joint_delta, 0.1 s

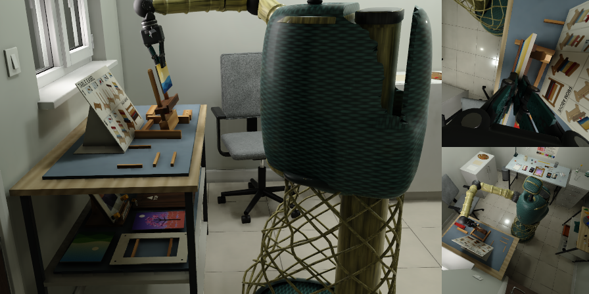R joints 118 46 69 96 -65 -98 118, 728 -259 1078, -20 -6 -98, 92 32 -21, 5. Torso joints 593. Base. Camera -242 1325 1347, 39 -86 -33, -92 -40 -2

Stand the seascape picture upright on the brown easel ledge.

R490497487496492517497495 B500500500
